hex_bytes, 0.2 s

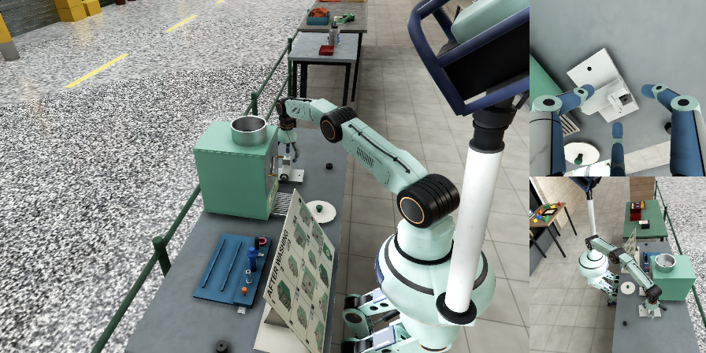R 66 873 1333, -1 100 1, 95 1 33, 76, tips 0 -46 147, 40 23 147, -40 22 147. Base. Camera 1714, -2 59 80, 100 4 0

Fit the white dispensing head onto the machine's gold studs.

7FC8158BA7EE7E7803773800800800800800800800800800800800800
